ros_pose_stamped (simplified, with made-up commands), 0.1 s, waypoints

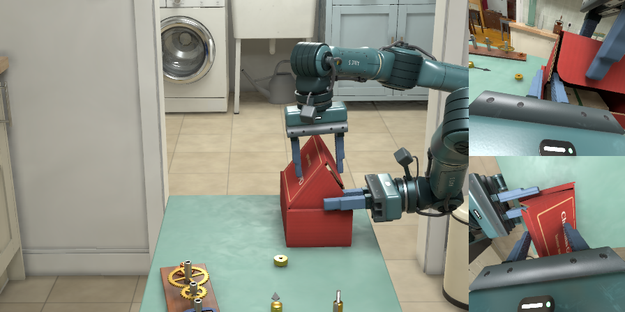R 536 -32 132, -9 0 -100, 100 1 -9, 67. L 521 26 90, 100 0 -8, 0 -100 0, 18. Base. Camera 673 1271 642, 2 -94 -35, -100 -1 -1
right_pose: {position: {x: 0.5358, y: -0.0316, z: 0.1324}, orientation: {x: -0.702, y: -0.711, z: 0.029, w: 0.033}}
right_gripper: {position: 0.0665}
left_pose: {position: {x: 0.5209, y: 0.0264, z: 0.0898}, orientation: {x: 0.735, y: 0.001, z: 0.678, w: 0.001}}
left_gripper: {position: 0.0175}
base: {forward: 0.0000, left: 0.0000, turn_left: 0.000}

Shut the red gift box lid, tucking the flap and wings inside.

right_pose: {position: {x: 0.5370, y: -0.0315, z: 0.1304}, orientation: {x: -0.702, y: -0.711, z: 0.028, w: 0.032}}
right_gripper: {position: 0.0647}
left_pose: {position: {x: 0.4914, y: 0.0267, z: 0.0928}, orientation: {x: 0.736, y: 0.001, z: 0.677, w: 0.002}}
base: {forward: 0.0001, left: -0.0001, turn_left: 0.000}
